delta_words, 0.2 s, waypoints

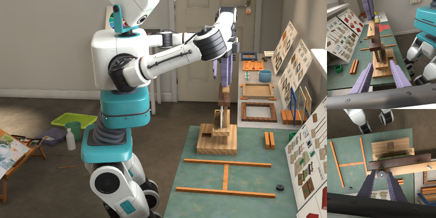R 227 493 1434, 0 100 0, 44 0 90, 34. L 249 559 1718, -14 50 -85, -99 0 17, 50. Base. Camera 796, -2 38 92, 100 4 0

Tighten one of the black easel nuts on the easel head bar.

R left 1 down 1 ccw 27 L right 0 tipaway 0 B500500500
